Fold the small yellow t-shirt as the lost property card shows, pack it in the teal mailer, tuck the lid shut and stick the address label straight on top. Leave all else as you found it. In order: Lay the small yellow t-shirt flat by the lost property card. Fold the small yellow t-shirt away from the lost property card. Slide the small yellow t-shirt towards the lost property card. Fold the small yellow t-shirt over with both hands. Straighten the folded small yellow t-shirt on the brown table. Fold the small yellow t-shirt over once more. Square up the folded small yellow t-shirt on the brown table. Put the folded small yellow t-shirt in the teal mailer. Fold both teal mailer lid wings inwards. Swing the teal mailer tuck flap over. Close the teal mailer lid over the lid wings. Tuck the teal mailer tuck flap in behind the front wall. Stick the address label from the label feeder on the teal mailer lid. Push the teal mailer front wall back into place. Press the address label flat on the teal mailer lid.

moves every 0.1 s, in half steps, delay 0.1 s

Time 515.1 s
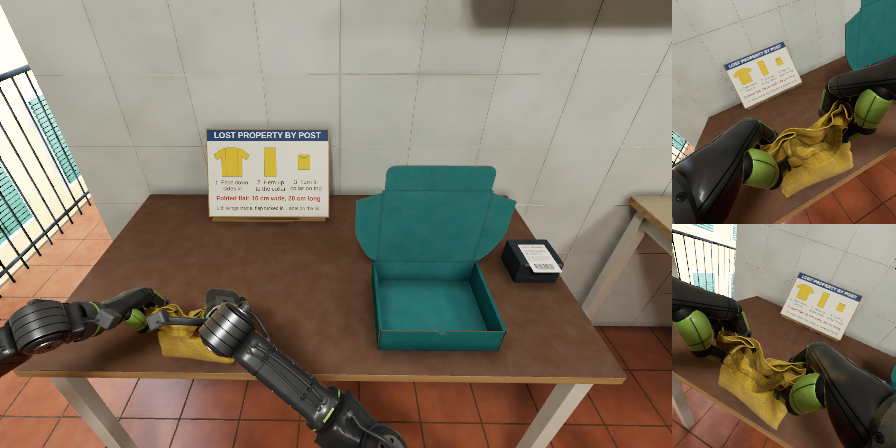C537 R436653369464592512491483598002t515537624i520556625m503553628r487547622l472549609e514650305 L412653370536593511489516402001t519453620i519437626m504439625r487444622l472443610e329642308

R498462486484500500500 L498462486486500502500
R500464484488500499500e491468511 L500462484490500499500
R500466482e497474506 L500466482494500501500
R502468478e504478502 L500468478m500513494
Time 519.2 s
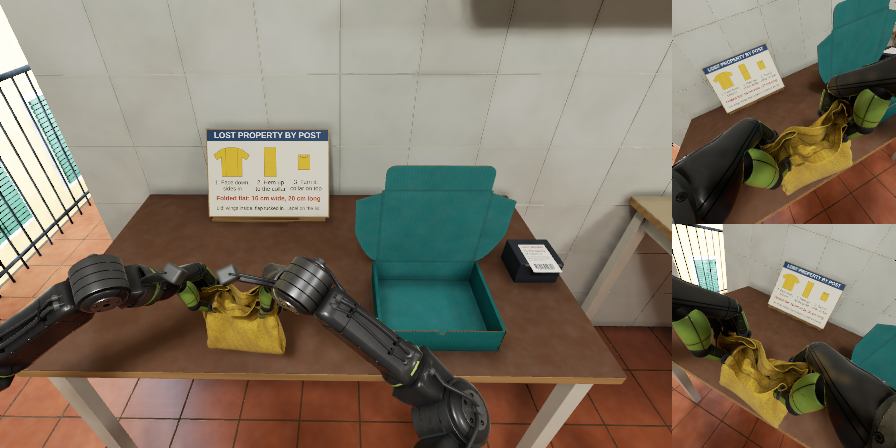C537 R469637367464593502491495599002t515537624i520556625m503552628r487547622l472549609e547638317 L446636367536593501489505401000t519453620i519437626m503440625r487445622l472443610e364630318

B517433501
B518431500
B518430500
B518430500
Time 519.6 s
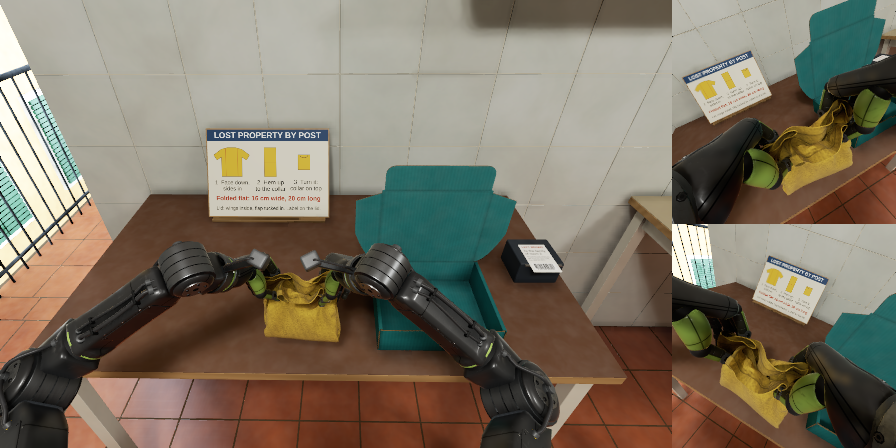C537 R498636374464593502491495599002t515537624i520556625m503552628r487547622l472549609e575638325 L474636374536593501489505401000t519453620i519437626m503440625r487445622l472443610e393630325

B518431501
B518433501
B517435501
B516439500
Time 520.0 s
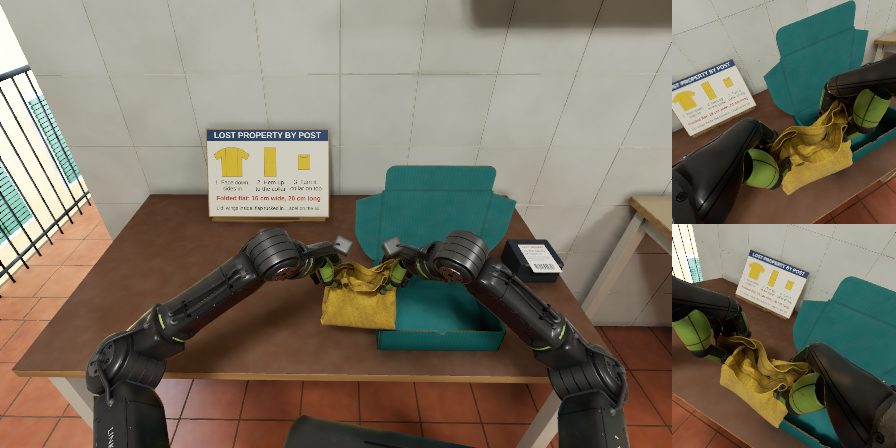C537 R524637381464593501490495599002t515537624i520556625m503552628r487547622l472549609e605638332 L501636381535594501489505401000t519453620i519437626m503440625r487445622l472443610e422630333

L498498496 B515443500
B514447500
B512452500
B511457500
